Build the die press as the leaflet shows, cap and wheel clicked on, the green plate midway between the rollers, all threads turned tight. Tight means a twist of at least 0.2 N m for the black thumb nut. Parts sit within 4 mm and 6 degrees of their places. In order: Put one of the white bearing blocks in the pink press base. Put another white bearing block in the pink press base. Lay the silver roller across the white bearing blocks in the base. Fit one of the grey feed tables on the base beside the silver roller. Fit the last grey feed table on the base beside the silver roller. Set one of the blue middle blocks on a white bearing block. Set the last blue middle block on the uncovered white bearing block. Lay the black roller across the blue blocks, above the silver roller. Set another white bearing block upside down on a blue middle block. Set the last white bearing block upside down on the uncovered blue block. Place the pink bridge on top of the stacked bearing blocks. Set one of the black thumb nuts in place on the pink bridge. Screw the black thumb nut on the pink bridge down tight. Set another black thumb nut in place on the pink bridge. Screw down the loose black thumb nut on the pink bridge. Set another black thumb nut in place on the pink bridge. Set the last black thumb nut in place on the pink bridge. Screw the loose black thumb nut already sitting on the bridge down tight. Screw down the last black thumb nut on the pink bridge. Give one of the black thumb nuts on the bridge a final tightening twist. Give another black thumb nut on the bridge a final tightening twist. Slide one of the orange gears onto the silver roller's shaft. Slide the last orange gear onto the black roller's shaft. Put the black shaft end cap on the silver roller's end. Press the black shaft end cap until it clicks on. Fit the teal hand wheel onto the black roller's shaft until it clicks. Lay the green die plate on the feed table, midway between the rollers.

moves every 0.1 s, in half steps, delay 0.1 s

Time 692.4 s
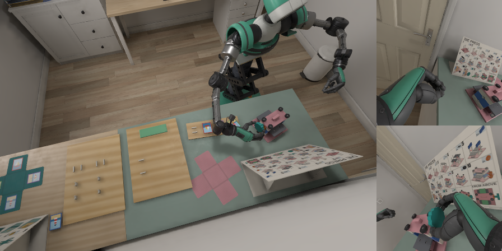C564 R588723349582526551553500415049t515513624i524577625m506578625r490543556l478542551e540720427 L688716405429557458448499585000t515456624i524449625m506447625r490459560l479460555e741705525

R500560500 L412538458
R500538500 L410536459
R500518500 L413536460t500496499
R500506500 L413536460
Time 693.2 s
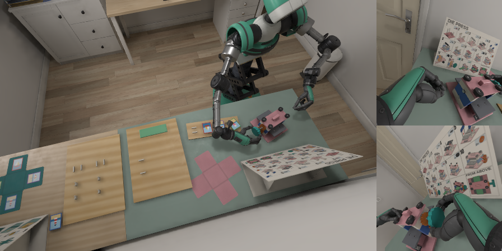C564 R588735349582525552553500416049t515513624i524577625m506578625r490543556l478542551e543724427 L651732386429557458448499586000t515456624i524449625m506447625r490459560l479460555e726716495

L441526474e456518461
L461516481499498498500
L478508491
L490504497
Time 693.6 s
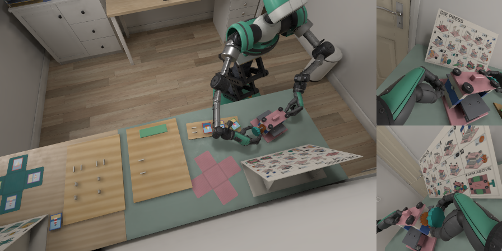C564 R588735349582525552553500416049t515513624i524577625m506578625r490543556l478542551e543724427 L639737381430557457448500585000t515456624i524449625m506447625r490459560l479460555e716720486

hold
R501500502
hold
hold
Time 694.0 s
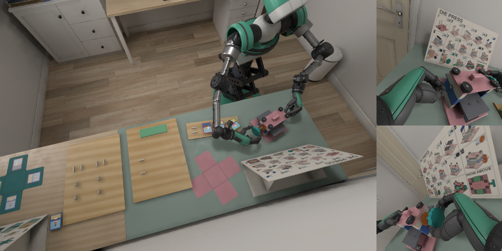C564 R588735349582525552554500416049t515513624i524577625m506578625r490543556l478542551e543724427 L639737381430557457447500585000t515456624i524449625m506447625r490459560l479460555e715721485

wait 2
R501498502499502498500
R502498503
R504500505
R506500505
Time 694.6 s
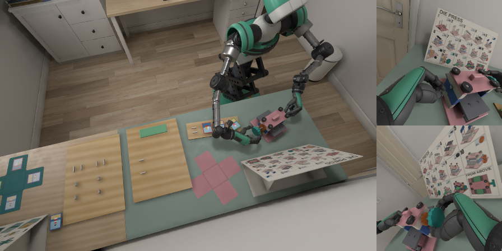C564 R588735349582525551553499415049t515513624i524577625m506578625r490543556l478542551e542725428 L639738381430557457447500585000t515456624i524449625m506447625r490459560l479460555e715721485

R506500505
R506498505
R509498506
R509500506
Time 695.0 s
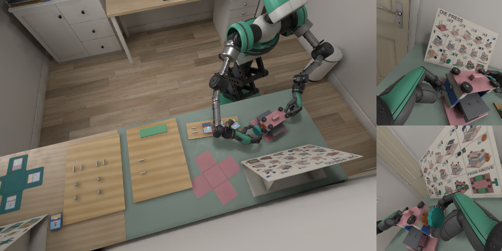C564 R590735350582525551553499415049t515513624i524577625m506578625r490543556l478542551e541727429 L639737381430557457447500585000t515456624i524449625m506447625r490459560l479460555e715721485

R506498505t503528494
hold
hold
hold
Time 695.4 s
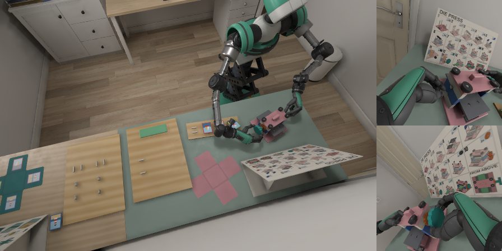C564 R591735351582525551553499415049t515513624i524577625m506578625r490543556l478542551e541728430 L639737381430557457447500585000t515456624i524449625m506447625r490459560l479460555e715721485

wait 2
Rt504539489i497480495m499482495 L497500500
Rt505546485i497476494m499478493 L493500498
Rt505548483i497474493m499476492 L488502494
L484502492
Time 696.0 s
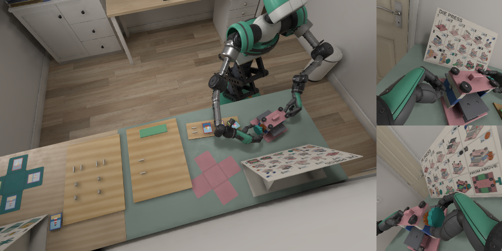C564 R591735351582525551553499415048t515514624i523577625m506577625r490543556l478542551e541728430 L638738380430557457447500585000t515456624i524449625m506447625r490459560l479460555e715721485

R501500502 L484500492
R505500504 L484498495
R509498506 L486498498
R510498507 L483498500
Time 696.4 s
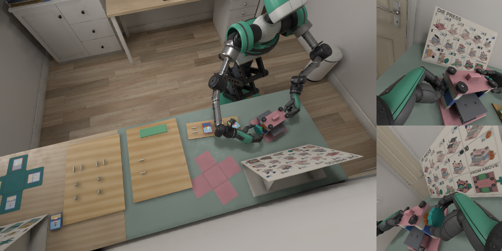C564 R592735351582525551553499415048t515514624i523577625m505577625r490543556l478542551e540728430 L635738379430557457447500585000t514457624i523450625m506447625r490459560l479460555e712721483

R513498508 L480498500i500501500
R516498508
L478498501t501496498
Li501500500
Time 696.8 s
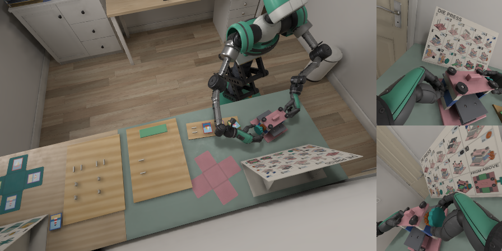C564 R592734351583525550552500415048t514514624i523577625m505577625r490543556l478542551e540729431 L635738378431557456446500584000t514457624i523451625m506448625r490459560l479460555e712722483

hold
Li501499500
Lt501496499
hold
Li501499501
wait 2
